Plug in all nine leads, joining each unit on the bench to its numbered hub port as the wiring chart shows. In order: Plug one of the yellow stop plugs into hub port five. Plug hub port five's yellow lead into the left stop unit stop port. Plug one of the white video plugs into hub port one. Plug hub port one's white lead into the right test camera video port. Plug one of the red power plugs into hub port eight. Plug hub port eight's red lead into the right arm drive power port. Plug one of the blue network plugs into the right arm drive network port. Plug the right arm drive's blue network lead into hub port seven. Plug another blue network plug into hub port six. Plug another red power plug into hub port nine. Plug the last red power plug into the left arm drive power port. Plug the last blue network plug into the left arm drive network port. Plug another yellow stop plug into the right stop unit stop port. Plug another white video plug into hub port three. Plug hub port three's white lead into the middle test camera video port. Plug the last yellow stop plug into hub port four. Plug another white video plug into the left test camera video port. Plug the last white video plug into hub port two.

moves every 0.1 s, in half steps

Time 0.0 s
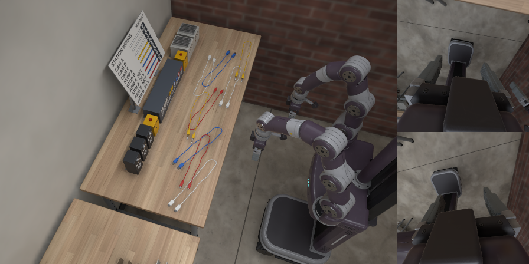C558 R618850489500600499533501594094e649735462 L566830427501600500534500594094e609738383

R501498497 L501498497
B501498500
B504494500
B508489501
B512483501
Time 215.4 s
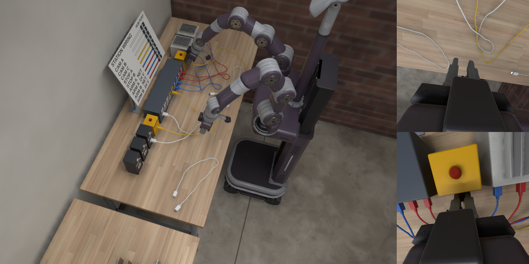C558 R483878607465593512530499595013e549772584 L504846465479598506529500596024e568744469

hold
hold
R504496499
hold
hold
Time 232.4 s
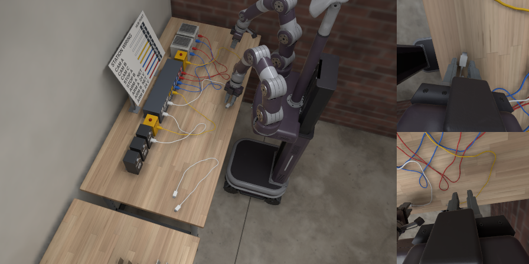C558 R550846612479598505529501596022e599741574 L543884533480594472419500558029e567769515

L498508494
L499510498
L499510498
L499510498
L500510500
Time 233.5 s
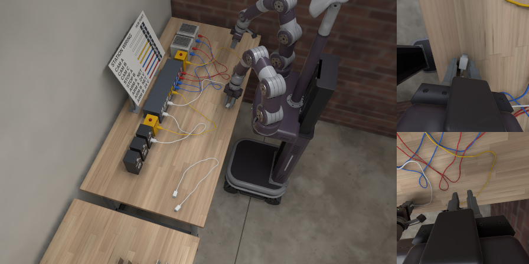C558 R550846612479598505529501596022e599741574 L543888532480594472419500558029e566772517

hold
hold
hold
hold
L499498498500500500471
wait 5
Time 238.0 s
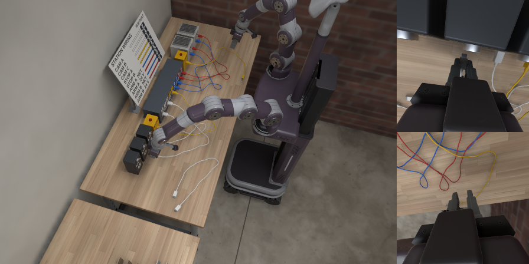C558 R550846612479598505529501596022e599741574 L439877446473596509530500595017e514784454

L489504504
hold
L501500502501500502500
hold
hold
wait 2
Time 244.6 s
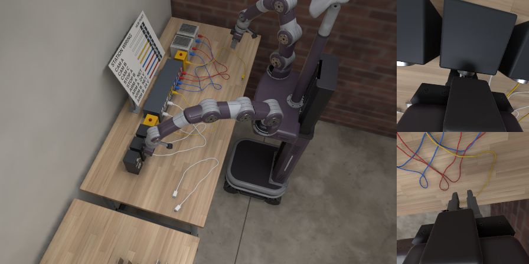C558 R550846612479598505529501596022e598741574 L433877448474596509530499595017e510792456

hold
hold
hold
L506500500499500498510
L506500500499500498509
hold
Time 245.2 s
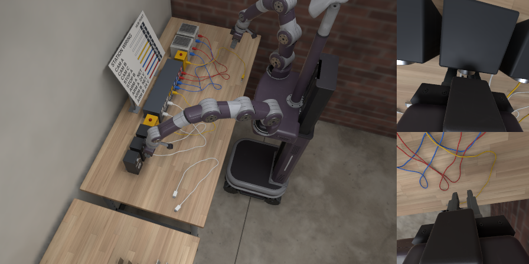C558 R550846612479598505529501596022e599741574 L433877448473596509530499595026e510791455

L504498500
hold
hold
R507504502 L504486500
R513508499 L511472500
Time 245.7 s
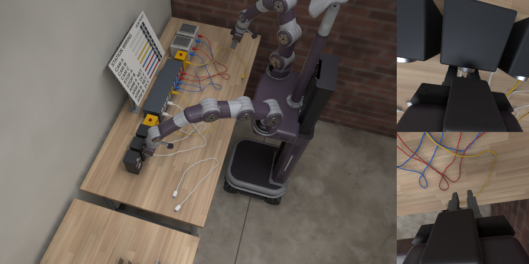C558 R550847612479598505529501596022e599741574 L434875448474596509530500595026e511790455

R514508499500492500500 L524460501
R516508498501484502504 L538454504
R516508498501476502500 L556452510499500498500
R514508497501468502500 L571456517
R514508497500464504500 L579460520
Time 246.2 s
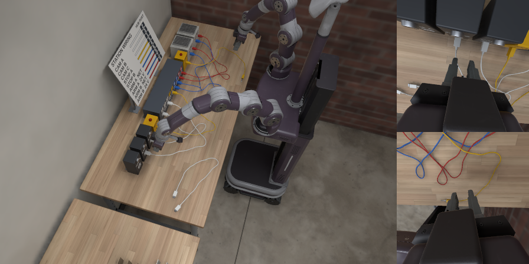C558 R554850611477597501508501600026e599742575 L448864450474596508530500595026e520773457

R514508497500464504500 L584466521500500496500
R514508497501466502500 L585472520
R516508496501466502500 L584474521500500496500
R515508494499464503500 L584474522499500496500
R516508496499464503500 L586474522499500496500
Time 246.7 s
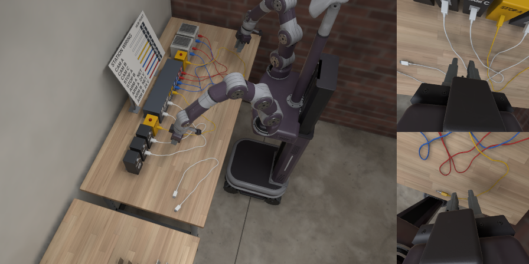C558 R558852610475597492474501596026e599743578 L471856456475597507530500595026e536756461

R516508496501466504500 L586474522500500496500
R516508496501466504500 L584474521500500496500
R517508495499466503500 L585476520500500496500
R517508495498466501500 L585476520500500496500
R516508496498464501500 L581476519499500496500
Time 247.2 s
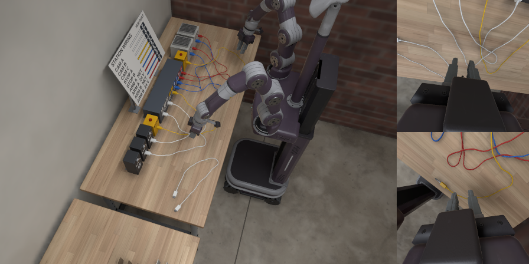C558 R562855609477596483443501582026e599745581 L493849462477597507530500595026e554746466

R516508498499464503500 L574478518499500496500
R518508497499466503500 L555484515500500496500
R517508495498466501500 L536490509
R516508496498466501500 L519496503
R516508498498466501500
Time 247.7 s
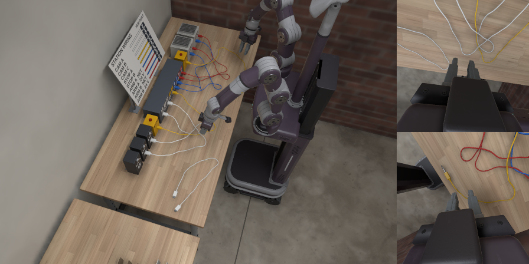C558 R566857608482595474419501558026e598747585 L504846464479597507530500595026e566742469

R516508498498466501500
R516508498499466503500
R516508498498466501500
R518508497498466501500
R516508498498472501500
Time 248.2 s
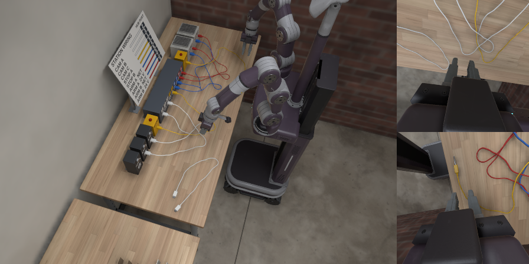C558 R570860608489594468405500531026e596749590 L504846464479598507530500595026e566742468

R514508499498480501500
R510504498
hold
hold
hold
B500504500
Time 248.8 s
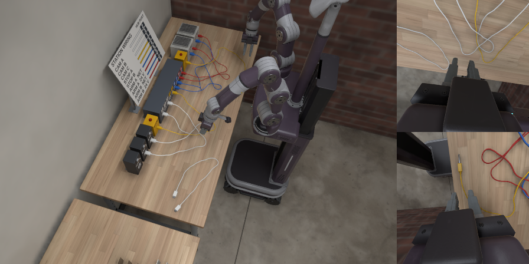C558 R572861607492594466403500523026e596750591 L504846464479598507530500595026e566742468

B500517500
B499531500
L497502486 B499540500
B500541500
B500532500
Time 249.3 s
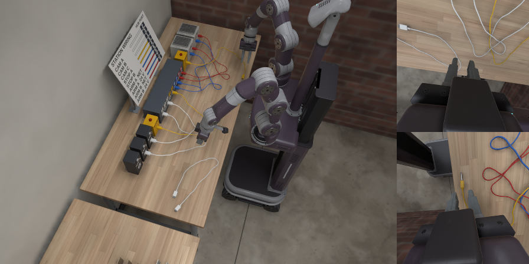C558 R568861593492594466403500523026e591749575 L500846450479598507530500596026e561742452

B500516500
hold
hold
hold
hold
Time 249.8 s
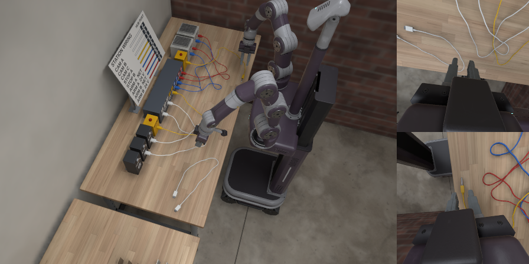C558 R567861589492594466403500523026e590750571 L499846446479598506530500595026e560742449

hold
hold
hold
hold
hold
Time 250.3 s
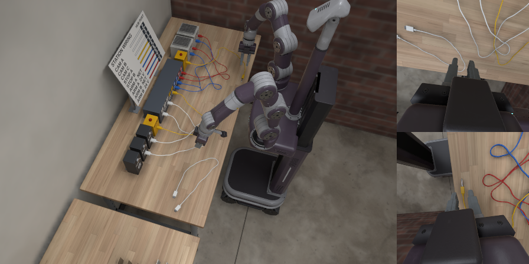C558 R566861588492594466403500523026e590750571 L498846445479598507530500595026e560742449

R501510497
R501524497
R502536499
R503544501
R503546501
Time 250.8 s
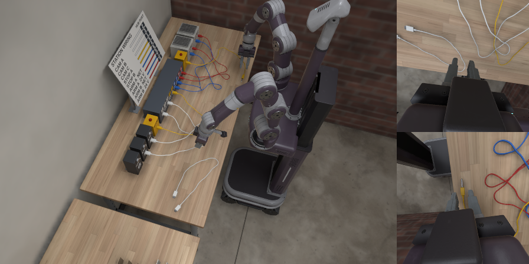C558 R567869588492594466403500523026e588754577 L498846445479598507530500595026e560742449

R502544499
R502546499
R502544499
R502534499
R502524499
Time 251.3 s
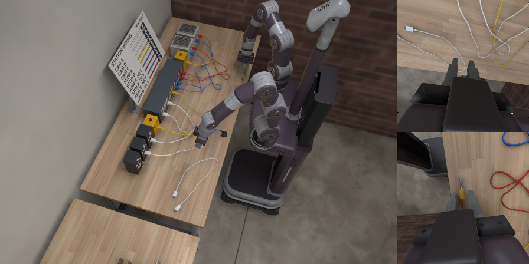C558 R567881588492594466403500523026e584762584 L498846445479598507530500595026e560742449

hold
R502500499
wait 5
R500500500
hold
hold
R502498499
hold
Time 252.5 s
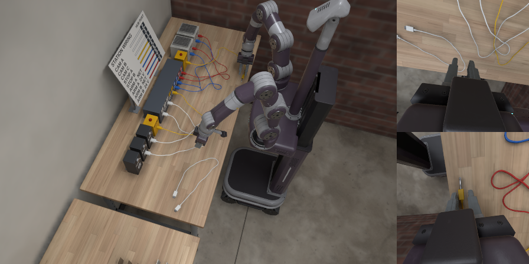C558 R567883588492594466403500523026e583763585 L498846445479598507530500595026e560742449

R502500499500504500500
R504504500500512500500
R506506500500516500500
R508506499500516500500
R506508498501510502500
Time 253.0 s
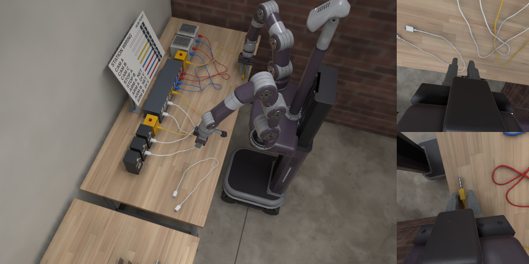C558 R568884588489594467406501533026e585764586 L498846445479598507530500595026e560742449

R502510499
R500510500
R500510500
R499510498
R501510497
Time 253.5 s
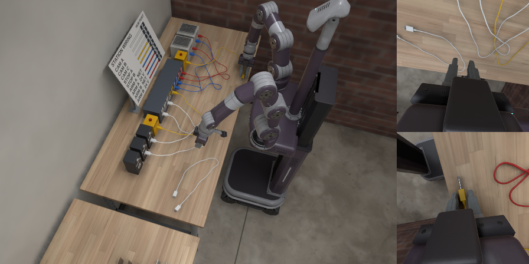C558 R568887588488594468406500534026e584766588 L498846445479598507530500595026e560742449

R502510499
R500508500
R500498500
R502498499500500500497
hold
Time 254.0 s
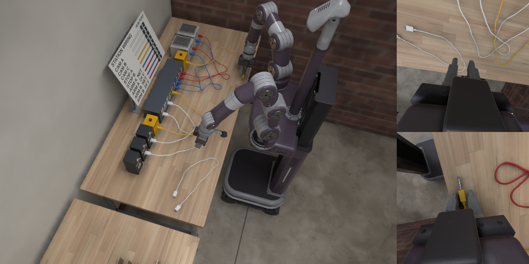C558 R568888588488594468406500534026e584767588 L498846445479598507530500595026e560742449

hold
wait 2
R500498500
R500498500500500500477
hold
hold
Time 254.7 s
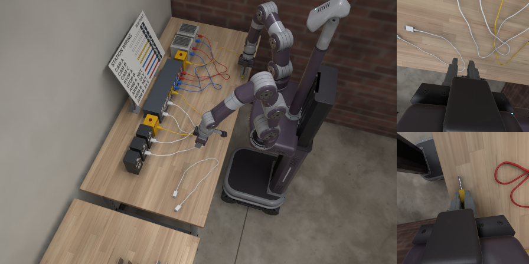C558 R568888588488594468406500534013e584767588 L498846445479598507530500595026e560742449

hold
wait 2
R502486499
R501470497500502500500
R495456493500508500500
R485444489500516500500
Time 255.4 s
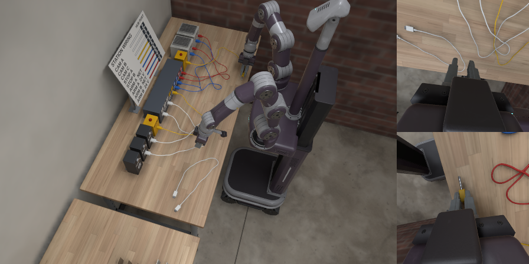C558 R568882587487594468407500537013e586762584 L498846445479598507530500595026e560742449

R464442475500524500500
R442448463498532501500
R425462452496534501500
R417476449497536503500
R417486447499536503500
